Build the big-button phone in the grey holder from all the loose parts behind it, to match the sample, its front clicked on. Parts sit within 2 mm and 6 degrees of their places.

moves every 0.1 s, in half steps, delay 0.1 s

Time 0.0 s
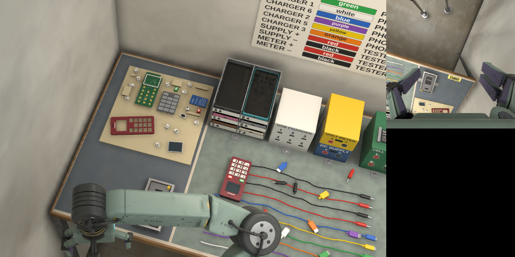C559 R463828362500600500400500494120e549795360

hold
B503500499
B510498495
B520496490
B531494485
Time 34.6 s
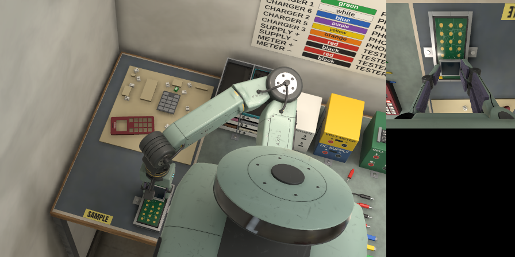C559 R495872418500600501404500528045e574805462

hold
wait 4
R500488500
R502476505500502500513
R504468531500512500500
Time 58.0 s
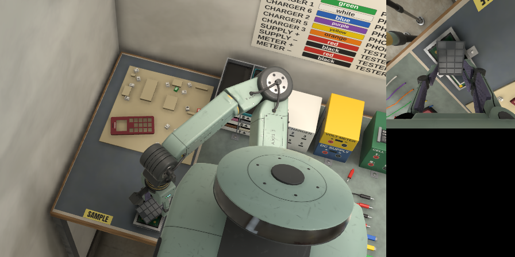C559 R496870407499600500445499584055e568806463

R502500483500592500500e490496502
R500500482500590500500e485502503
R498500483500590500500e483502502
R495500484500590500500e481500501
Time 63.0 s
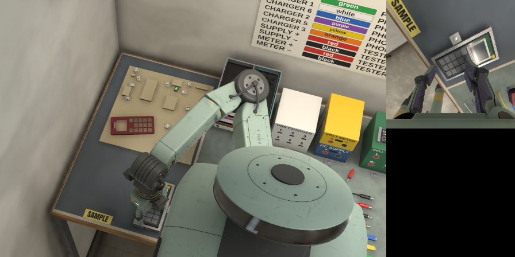C559 R491869401500600500563500578062e553816466

R502500505502410501500e501514503
R502500505502412501500e506498501
R503500504500410500500
R503502504500410500500e504498497
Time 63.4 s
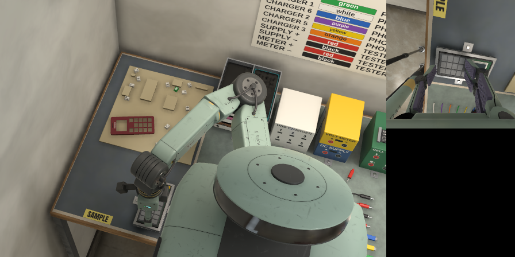C559 R491869402500600500494500600062e553822467

R500500504500410500500e507492499
R502498505500412500500
R502500505500412500500e507496499
R502502505500412500500
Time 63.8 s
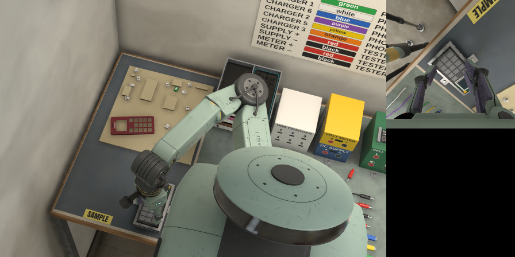C559 R491869403500600500441500581062e554822467

R501500503500416500500e502506501
R501500503500436500500e503498499
R501500503500458500500e509474496
R502500501500478500500
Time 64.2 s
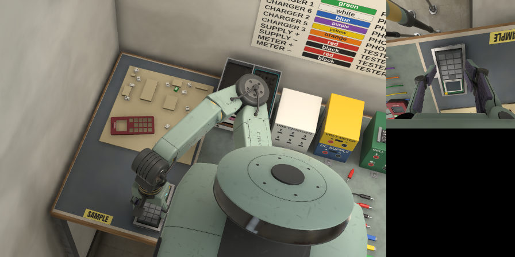C559 R491869404500600500407500536062e555822467

hold
hold
R499506502
R500514500
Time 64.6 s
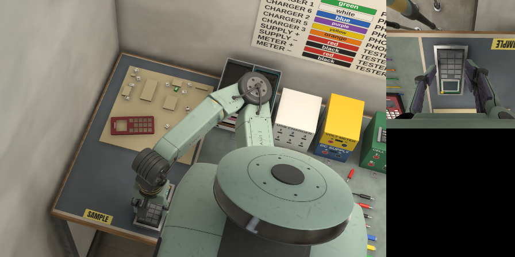C559 R492869404500600500404500527062e556820466

R500518500
R500514500
hold
R500502500
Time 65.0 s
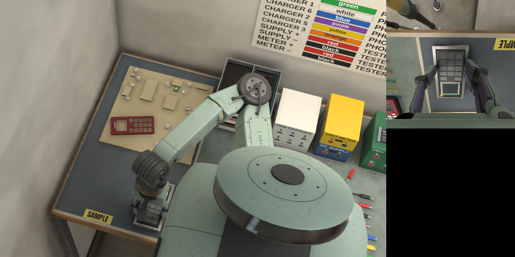C559 R491872404500600500404500527062e556821467

R500500500500500500492
hold
hold
hold
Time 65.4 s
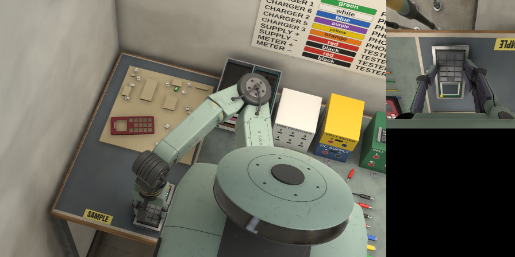C559 R491872404500600500404500527055e556821467

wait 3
R503502499
hold
hold
R500502500500500500507
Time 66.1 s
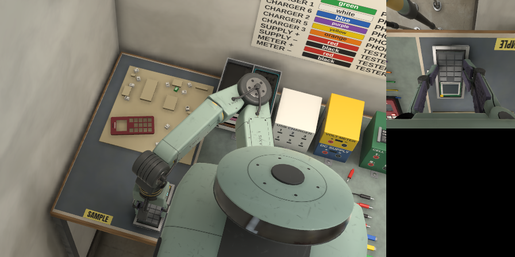C559 R492872404500600500404500527055e556821467

hold
hold
R500500500
hold
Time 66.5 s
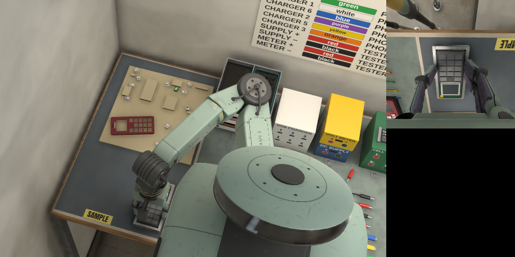C559 R492872404500600500404500527062e556821467

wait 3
R500488500
R502476505500500500460
R508466527500500500460
R517462554500498500460
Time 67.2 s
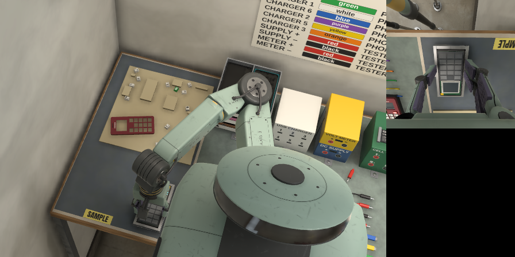C559 R492870404500600500404500527061e556820467

R524472580500494500460e587482489
R529482596500488500466e601482483
R530492602500486500500e601478476
R532498603502486501500e587494476
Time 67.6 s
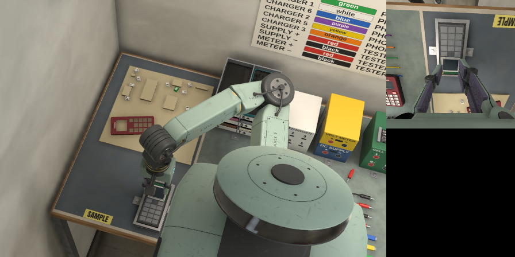C559 R496864420500600499403500523031e573818465

R532500603503486499500e572504479
R532500603501484498500e562492476
R531500604501484498500e555490477
R532500603503484499500e543504482
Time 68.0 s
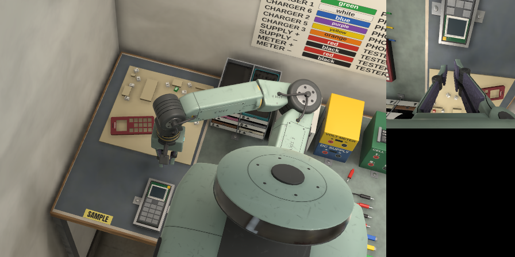C559 R503863444500600499401500511014e592816459

R533500605502484501500e537496481
R530500606502486501500e530482482
R530500606503486499500e520488488
R531502604503486499500
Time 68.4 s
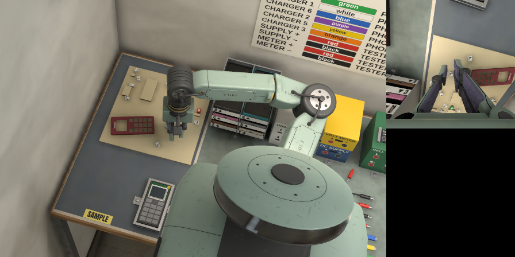C559 R509863463500600499400500501014e598815456

R532508603503488499500
R530514594502492501500
R521520572
R511524548
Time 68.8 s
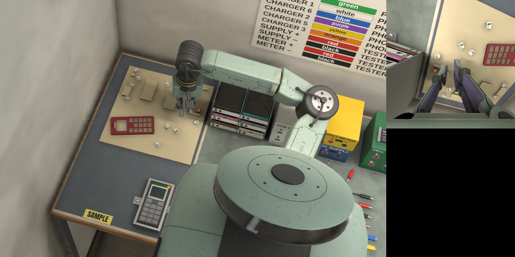C559 R515865485500600499400500493014e600818456

R504518522
R500512509
R499506502
hold
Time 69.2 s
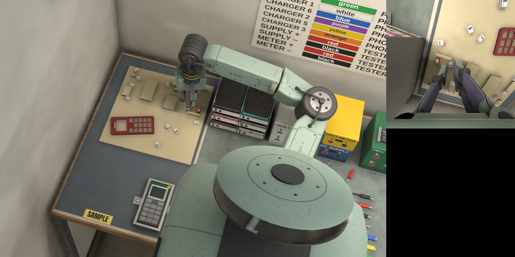C559 R517868491500600500400500492014e600820456

hold
hold
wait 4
R498512499500498500500
R499526497
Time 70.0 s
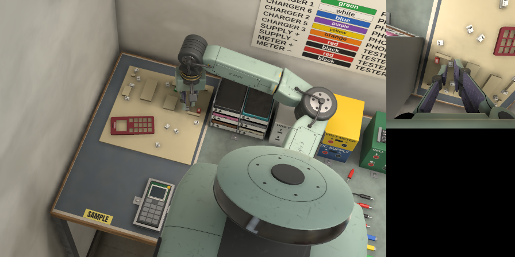C559 R517869491500600500400500493014e600820456

R499530497
R500524500
hold
R500504500
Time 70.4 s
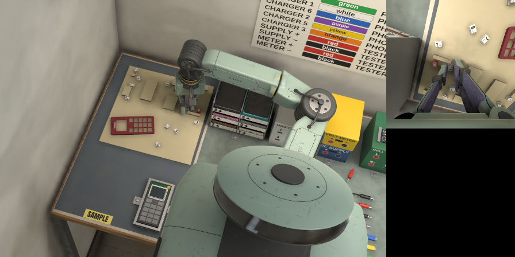C559 R517874491500600500400500492014e600823457

hold
R500500500500500500494
hold
hold
hold
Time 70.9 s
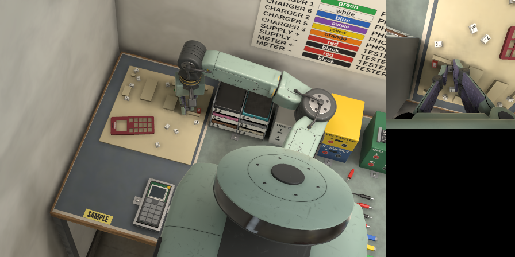C559 R517875491500600500400500492010e600823457

hold
hold
R500488500
R500476496
R495458475500496500500
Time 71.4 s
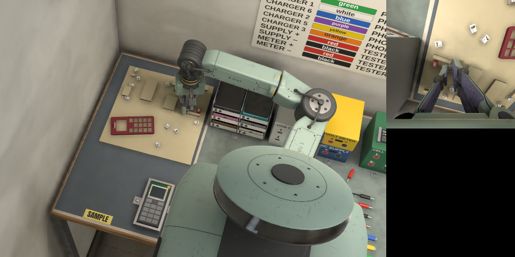C559 R517873491500600500400500492009e600822457

R487450451500490500500
R480460422500476500500
R474474403499460497500
R473488396498450499500
